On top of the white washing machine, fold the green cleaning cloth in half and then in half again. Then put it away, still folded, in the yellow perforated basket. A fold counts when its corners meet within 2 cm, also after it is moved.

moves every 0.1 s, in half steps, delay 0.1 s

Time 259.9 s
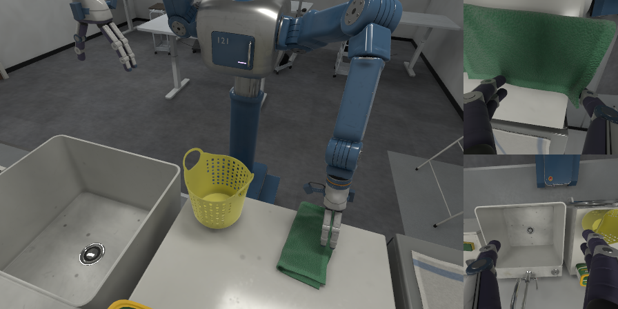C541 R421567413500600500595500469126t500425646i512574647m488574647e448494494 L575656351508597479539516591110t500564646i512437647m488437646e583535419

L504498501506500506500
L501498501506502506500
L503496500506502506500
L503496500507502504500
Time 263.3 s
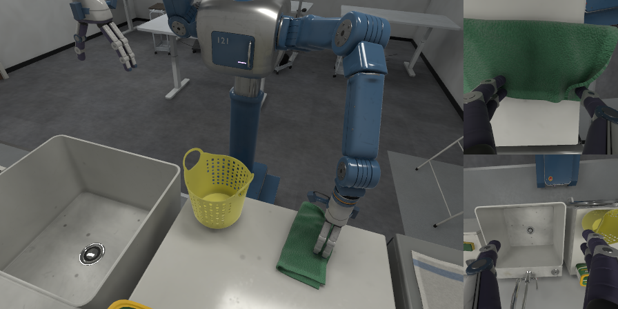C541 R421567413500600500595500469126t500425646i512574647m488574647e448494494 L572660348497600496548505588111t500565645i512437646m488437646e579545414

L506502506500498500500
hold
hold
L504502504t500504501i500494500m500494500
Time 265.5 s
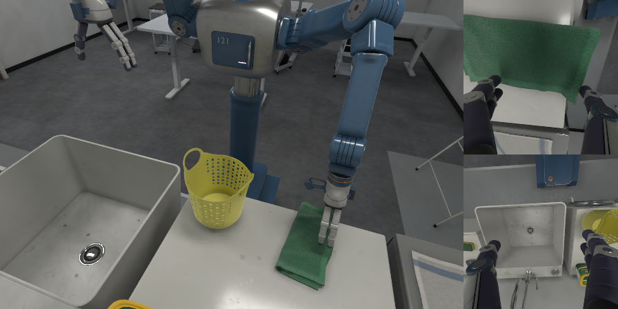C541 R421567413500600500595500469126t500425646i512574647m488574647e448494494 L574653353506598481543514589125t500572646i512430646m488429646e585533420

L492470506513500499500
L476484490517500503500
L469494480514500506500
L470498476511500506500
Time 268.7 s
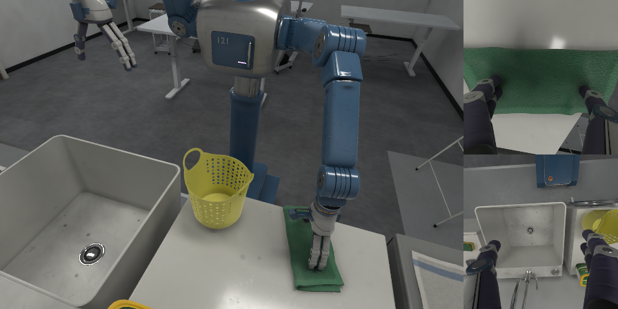C541 R421567413500600500595500469126t500425646i512574647m488574647e448494494 L560659342500600500506500600125t500571645i512429646m488429647e566551411

L504502507501450499500
L504504510501450499500t500500501
L504504513501450499500i500501500m500502501
L504504513503450500500
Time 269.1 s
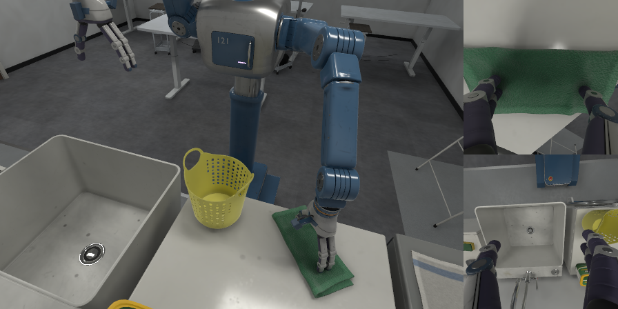C541 R421567413500600500595500469126t500425646i512574647m488574647e448494494 L559660341500600499468501595125t500571645i512429647m488429647e566552411

L503504511503450500500i500501500
L503506511501450499500m500502500
L503506514503450497500
L503506514504450499500
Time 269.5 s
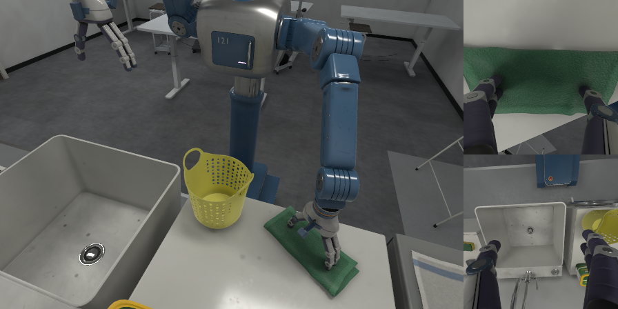C541 R421567413500600500595500469126t500425646i512574647m488574647e448494494 L559660341500600500438501578124t500571646i512430647m488430647e565552411

L503506514503450500500i500500499
L504506516501450499500
L506506517501450499500m500501500
L504506518503450500500
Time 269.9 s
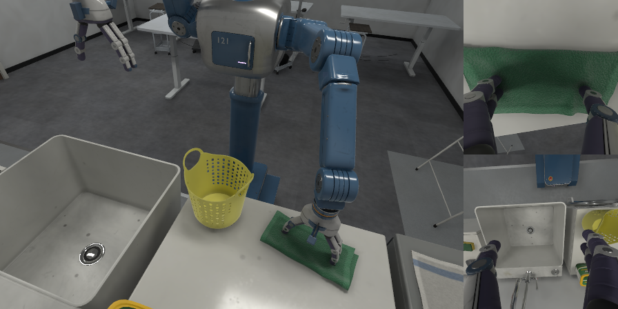C541 R421567413500600500595500469126t500425646i512574647m488574647e448494494 L558660340500600500415500552124t500572646i512430646m488430647e565553411

L504506518503450500500
L506506517503450497500
L506504517503450497500t500500499m500500501
L506504517501450499500i500500501
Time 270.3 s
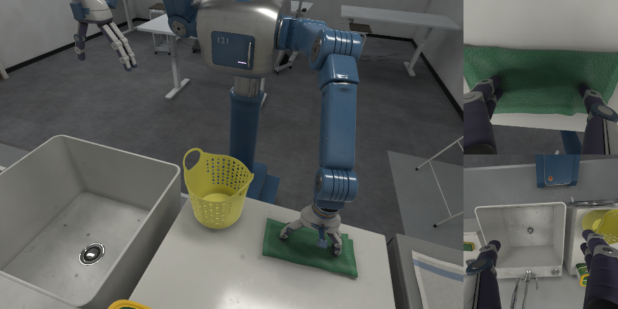C541 R421567413500600500595500469126t500425646i512574647m488574647e448494494 L558660341500600500402500520124t500572646i512430646m488430646e565553411

L506504517501450499500
L507504516501450499500i500500501
L507504516501450499500
L507504516500450500500t500500501
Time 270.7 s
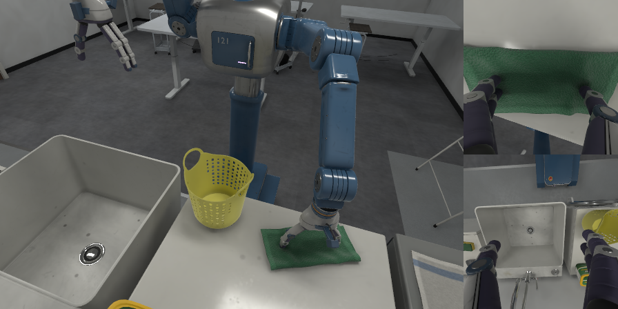C541 R421567413500600500595500469126t500425646i512574647m488574647e448494494 L558660341500600501401500486125t500571645i512429647m488429647e565552411

L506502514500450500500
L506502514501450499500m500502500
L506502514501450499500
L506502514500450500500
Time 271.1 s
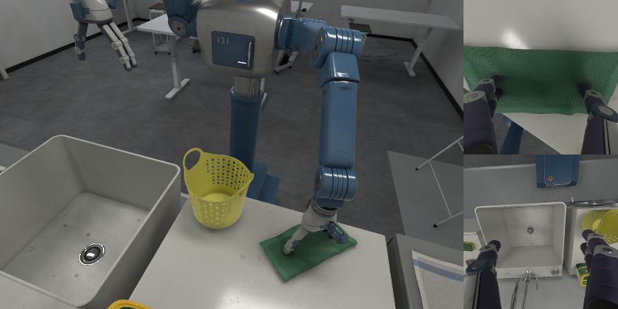C541 R421567413500600500595500469126t500425646i512574647m488574647e448494494 L558659342500600501412501453125t500572646i512430647m488430647e565552411

L507502516500450500500
L508502514501452499500i500500499
L507502513501452499500
L507502513500450500500
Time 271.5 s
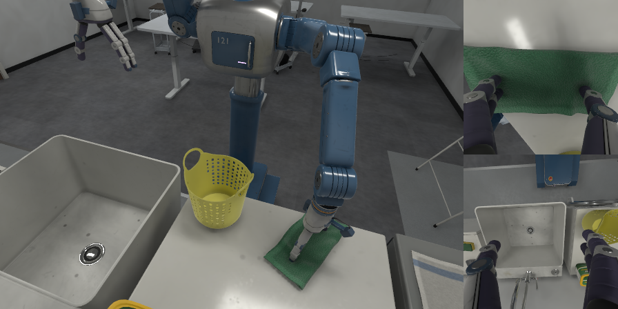C541 R421567413500600500595500469126t500425646i512574647m488574647e448494494 L558659343500600501432501427125t500572646i512430647m488430647e566551411

L507502516500448500500i500499500
L507502513500452497500i500499500m500499500
L507502510500470497500
Lt500499500i500499500
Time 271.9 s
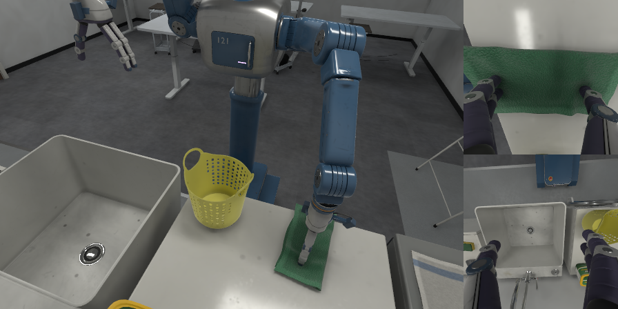C541 R421567413500600500595500469126t500425646i512574647m488574647e448494494 L558660344500600500459500409125t500572646i512430646m488430647e566549412

L507502507500496500500
hold
L507498507m500501500
L507484507
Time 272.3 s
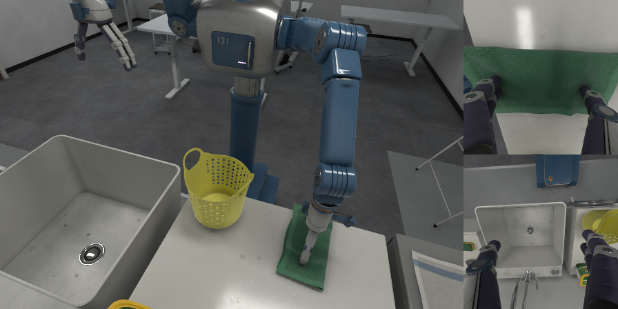C541 R421567413500600500595500469126t500425646i512574647m488574647e448494494 L558660344500600500461500408125t500572645i512429647m488429647e566549412

L507466507501502499500
L508452508501520499500
L508450511499542499500
L510462516499562499500i500501500m500499500
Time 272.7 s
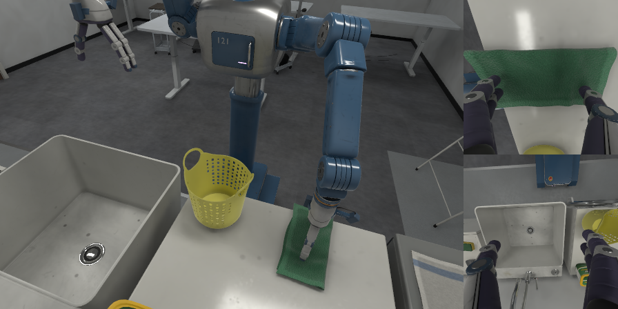C541 R421567412500600501595500469126t500425646i512574647m488574647e448494494 L559653345500600501452501412125t500571645i512429646m488430647e567545413

L510476518500574500500
L511486520501580499500
L511490517501582499500
L510494516500580497500
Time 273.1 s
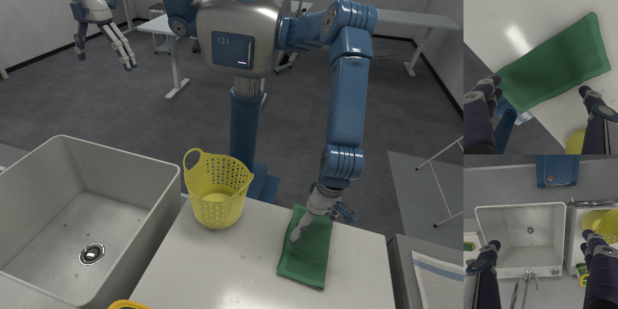C541 R421567413500600500595500469126t500425646i512574647m488574647e448494494 L560649347501600501413501450124t500571646i512430647m488429647e569539415

L508494517500578497500
L508494517500580497500
L508496517500580497500
L508496517500580497500
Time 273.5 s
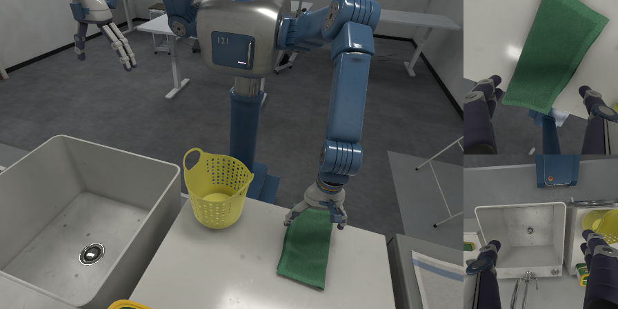C541 R421567413500600500595500469126t500425646i512574647m488574647e448494494 L561648350502600500400502507124t500571646i512430647m488429647e570537416

L510498518501574499500
L508498514501548499500
hold
L504496504
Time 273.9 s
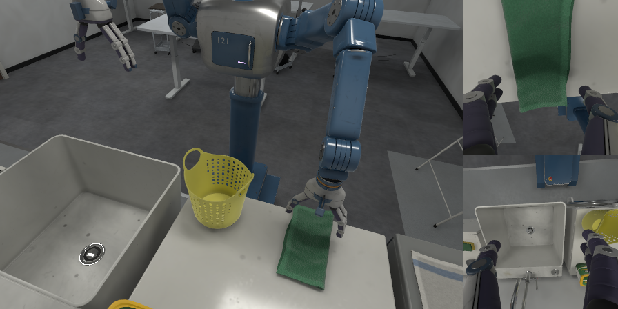C541 R421567413500600500595500469126t500425646i512574647m488574647e448494494 L561648352503600499412503548124t500571646i512430647m488429647e572535417

hold
L506496506499502499500t500494500i500506500m500506500
L506496511497522497500t500488500i500512500m500512500
L508494517497542494500t500489500i500512500m500512500
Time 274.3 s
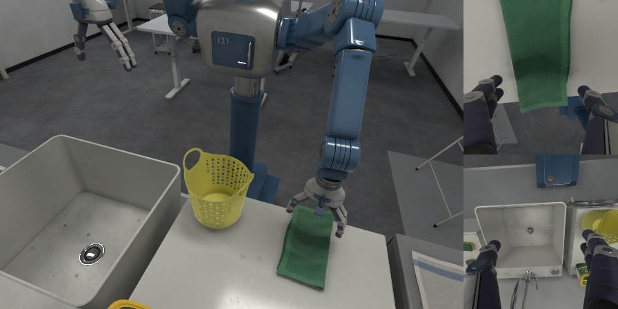C541 R421567412500600500595500469126t500425646i512574647m488574647e448494494 L561648352503600499413503550117t500568646i512434647m488433647e572535417

L510496521497552492500t500492500i500511500m500511500
L511496523497554492500t500495500i500512500m500511500
L511496523497556492500t500495500i500512500m500512500
L513496524497554492500t500494500i500512500m500512500
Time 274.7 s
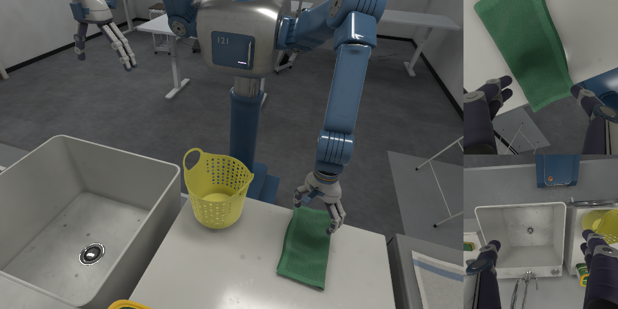C541 R421567413500600500595500469126t500425646i512574647m488574647e448494494 L562648355507600495439508578091t500557646i512449647m488448647e572531419

L513496527494554492500t500493500i500505500m500510500
L516498530493552490500t500492500i500505500m500505500
L518500535489552489500t500491500i500504500m500504500
L520504540484550490500t500495500i500501500m500501500
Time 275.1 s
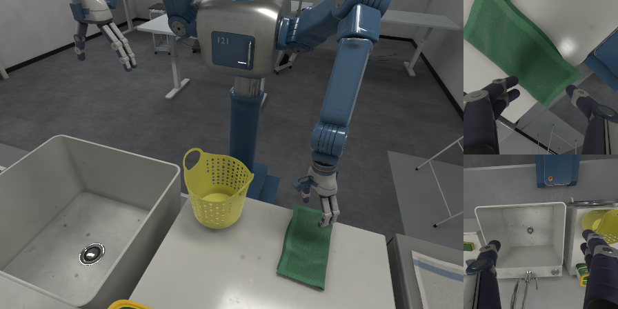C541 R421567413500600501595500469126t500425646i512574647m488574647e448494494 L564648359509599487475515596073t500548646i512457647m488458647e575527421

L520506542482548490500t500500499i500503500m500504500
L520510545482548490500t500499500i500501500m500501500
L520510542483542491500i500502500m500501500
L518510538486536491500t500493500i500505500m500504500
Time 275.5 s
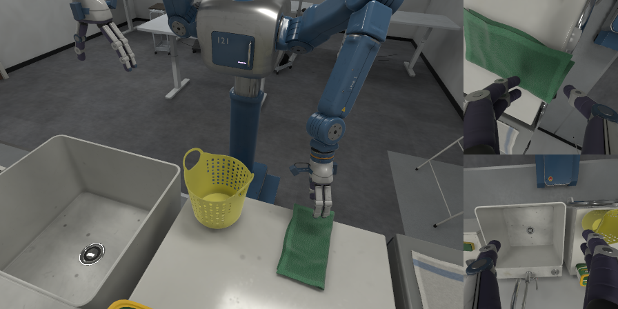C541 R421567413500600501595500469126t500425646i512574647m488574647e448494494 L566649365508596473506527596068t500546645i512460647m488461647e584524425

L513508530490524493500t500499500i500501500m500501500
Lt500495499i500503499m500503499
Lt500499500i500498500m500498500
hold
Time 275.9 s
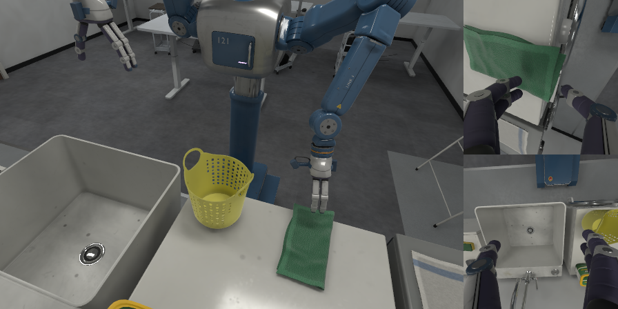C541 R421567413500600500595500469126t500425646i512574647m488574647e448494494 L568650369506593465524533591060t500541645i512463646m488463646e592525427

Lt500501500
L506500508
L507504510496498499500t500503500i500496500m500496500
L508512508483496494500t500503500
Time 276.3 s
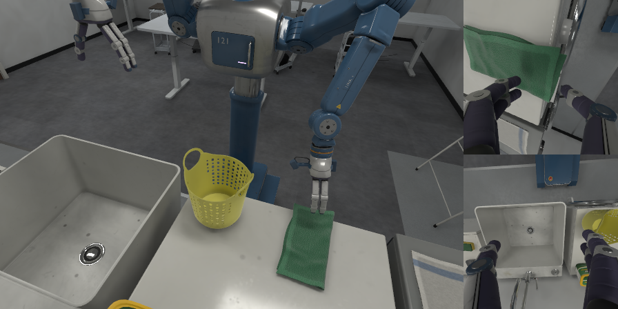C541 R421567413500600500595500469126t500425646i512574647m488574647e448494494 L568650368507593464524533591063t500541645i512461647m488461647e592525427

L506522508475494494500
L501530507473494496500
L503534506477496497500
L501536504484498499500
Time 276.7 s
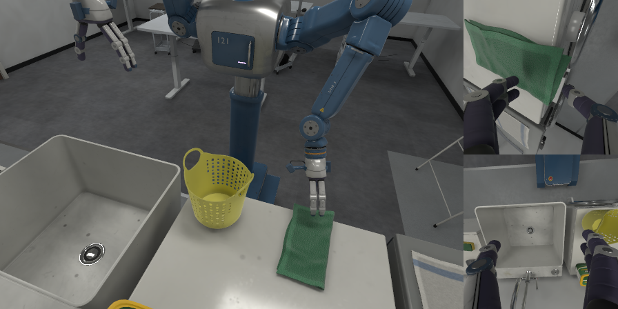C541 R421567413500600500595500469126t500425646i512574647m488574647e448494494 L568655369511586450522547585069t500544645i512457647m488457647e588529424

L504532504493500501500
L504526504496500501500
L504518501
L501508493
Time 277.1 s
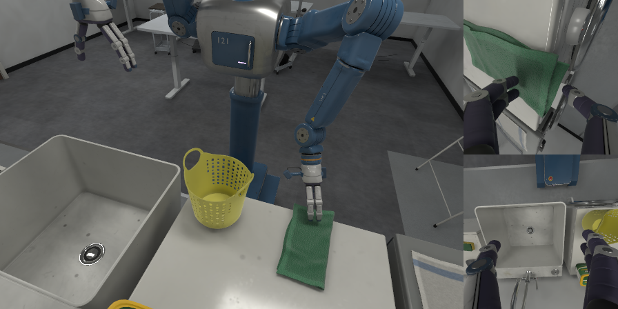C541 R421567412500600500595500469126t500425646i512574647m488574647e448494494 L568662369511583445521552583069t500544645i512457647m488457647e583535419

L499500484
L497498483
L499496484
L499494487
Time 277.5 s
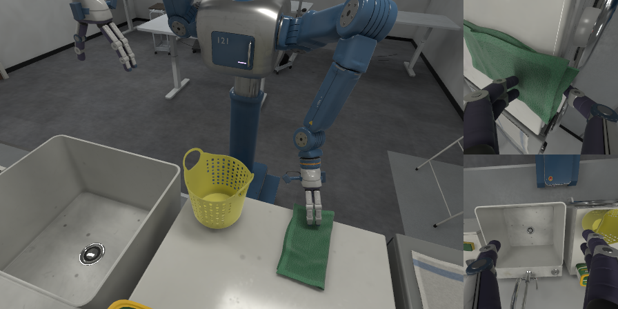C541 R421567413500600500595500469126t500425646i512574647m488574647e448494494 L566662365511583445521552583069t500544645i512457647m488457647e580536418

L500490489
L501484493
L501480496
L504478499
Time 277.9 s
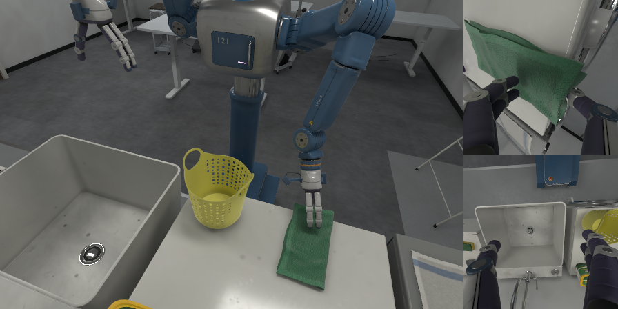C541 R421567412500600500595500469126t500425646i512574647m488574647e448494494 L566660362511583445521552583069t500544645i512457647m488457647e578535418

L504478499
L504480499
L501480496
L501482496
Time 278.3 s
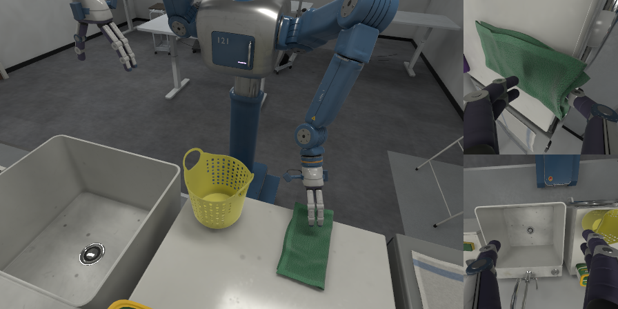C541 R421567413500600500595500469126t500425646i512574647m488574647e448494494 L565656361511583445521552583070t500544645i512457647m488457647e580531420

L501484496
hold
hold
hold
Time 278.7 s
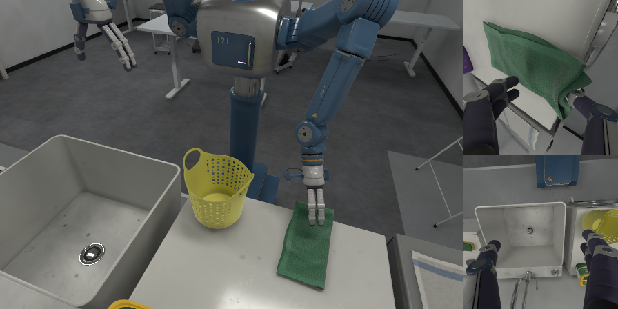C541 R421567413500600500595500469126t500425646i512574647m488574647e448494494 L565653359511583445521552583070t500544645i512457647m488457647e580529421

hold
hold
L507500507
hold
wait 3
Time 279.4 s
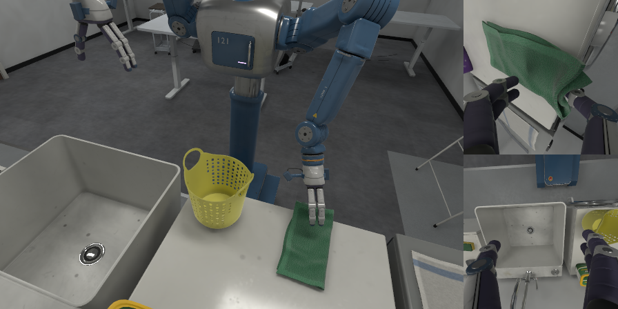C541 R421567413500600500595500469126t500425646i512574647m488574647e448494494 L565654360511583445521552583070t500544645i512457647m488457647e580530421

L507500507t500495500i500505500m500505500
hold
L507500510t500495500i500505500m500505500
Lt500495500i500505500m500505500
L506500508t500495500i500505500m500505500
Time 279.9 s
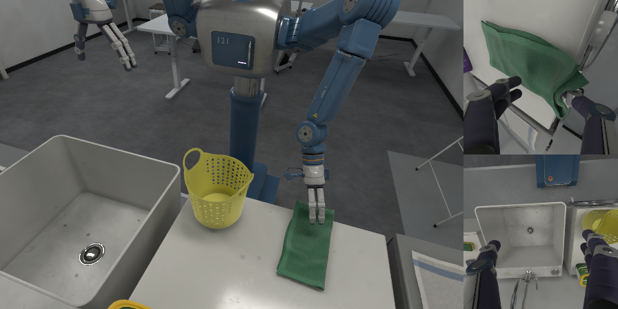C541 R421567413500600500595500469126t500425646i512574647m488574647e448494494 L565654360511583445521552583060t500539645i512462647m488462647e581530421

L506500508t500495500i500505500m500505500
L506502508t500495500i500505500m500505500
L506500508t500495500i500505500m500505500
L506500508t500495500i500505500m500505500
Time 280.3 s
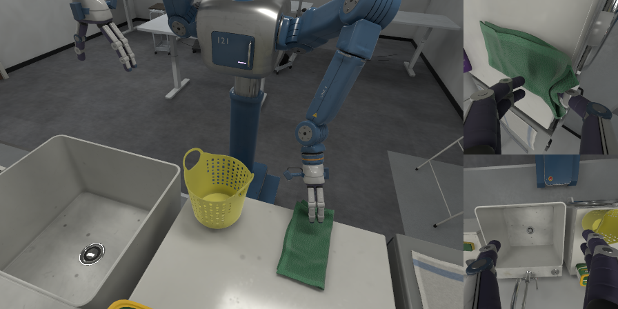C541 R421567413500600500595500469126t500425646i512574647m488574647e448494494 L565654361511583445521552583048t500533646i512468647m488468647e581530421

L506500508t500495500i500505500m500505500
L507500510t500495500i500505500m500506500
L507500510t500495500i500505500m500505500
L506500508t500495500i500505500m500505500
